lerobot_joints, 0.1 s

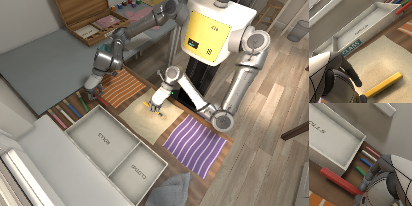R joints 30 49 -33 111 31 -79 49, 660 -307 35, 0 0 -100, 100 -2 0, 1, tips 18 39 122, 19 64 123, 7 48 69, -11 45 62. L joints 43 21 -68 127 12 -113 86, 492 -10 34, 0 0 -100, -100 -3 0, 8, tips 17 -33 123, 18 -68 124, 7 -47 80, -11 -44 71. Torso joints 669. Base. Camera 881 251 774, -46 -32 -83, -64 77 6
{"right_j1.pos": 30.2, "right_j2.pos": 48.8, "right_j3.pos": -32.7, "right_j4.pos": 111.5, "right_j5.pos": 31.4, "right_j6.pos": -78.9, "right_j7.pos": 48.6, "right_grip.pos": 1, "right_thumb_x.pos": 17.8, "right_thumb_y.pos": 39.0, "right_thumb_z.pos": 122.1, "right_index_x.pos": 18.7, "right_index_y.pos": 64.0, "right_index_z.pos": 123.2, "right_middle_x.pos": 7.0, "right_middle_y.pos": 48.2, "right_middle_z.pos": 69.4, "right_ring_x.pos": -10.9, "right_ring_y.pos": 45.3, "right_ring_z.pos": 61.8, "left_j1.pos": 43.1, "left_j2.pos": 20.9, "left_j3.pos": -67.7, "left_j4.pos": 127.0, "left_j5.pos": 11.6, "left_j6.pos": -112.9, "left_j7.pos": 85.6, "left_grip.pos": 8, "left_thumb_x.pos": 16.8, "left_thumb_y.pos": -33.3, "left_thumb_z.pos": 122.5, "left_index_x.pos": 18.0, "left_index_y.pos": -68.1, "left_index_z.pos": 124.0, "left_middle_x.pos": 7.0, "left_middle_y.pos": -46.7, "left_middle_z.pos": 79.8, "left_ring_x.pos": -10.8, "left_ring_y.pos": -43.9, "left_ring_z.pos": 70.8, "t1.pos": 669.5, "forward.pos": 0.0, "left.pos": 0.0, "turn_left.pos": 0.0}

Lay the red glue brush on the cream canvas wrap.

{"right_j1.pos": 30.2, "right_j2.pos": 48.8, "right_j3.pos": -32.6, "right_j4.pos": 111.5, "right_j5.pos": 31.4, "right_j6.pos": -78.9, "right_j7.pos": 48.6, "right_grip.pos": 0, "right_thumb_x.pos": 15.8, "right_thumb_y.pos": 44.0, "right_thumb_z.pos": 121.1, "right_index_x.pos": 19.8, "right_index_y.pos": 59.6, "right_index_z.pos": 121.5, "right_middle_x.pos": 7.0, "right_middle_y.pos": 48.2, "right_middle_z.pos": 69.3, "right_ring_x.pos": -10.9, "right_ring_y.pos": 45.4, "right_ring_z.pos": 61.7, "left_j1.pos": 43.4, "left_j2.pos": 20.7, "left_j3.pos": -67.3, "left_j4.pos": 127.2, "left_j5.pos": 11.9, "left_j6.pos": -113.6, "left_j7.pos": 85.5, "left_grip.pos": 8, "left_thumb_x.pos": 16.9, "left_thumb_y.pos": -32.9, "left_thumb_z.pos": 122.5, "left_index_x.pos": 17.7, "left_index_y.pos": -68.1, "left_index_z.pos": 124.0, "left_middle_x.pos": 7.0, "left_middle_y.pos": -46.7, "left_middle_z.pos": 80.0, "left_ring_x.pos": -10.8, "left_ring_y.pos": -43.8, "left_ring_z.pos": 70.2, "t1.pos": 669.5, "forward.pos": 0.0, "left.pos": 0.3, "turn_left.pos": 0.0}
